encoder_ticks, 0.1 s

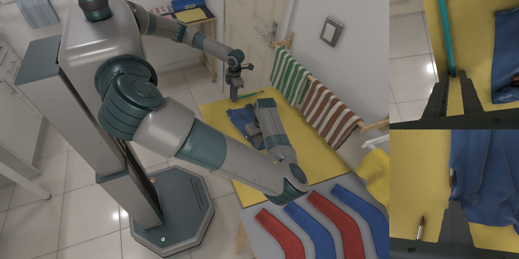R joints 50 26 -83 98 53 -84 -23, 510 -88 774, 0 0 -100, 100 9 0, 0. L joints 47 42 -74 98 57 -80 53, 542 254 778, 0 0 -100, -1 -100 0, 20. Torso joints 826. Base. Camera 132 -585 1641, 12 63 -77, 95 -30 -9
2620,2342,1101,3164,2653,1092,1783,0,2578,2526,1207,3157,2694,1139,2652,20,826,0,0,2048

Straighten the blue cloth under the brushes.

2619,2341,1100,3162,2651,1092,1783,0,2584,2530,1210,3173,2699,1126,2659,20,826,0,0,2048
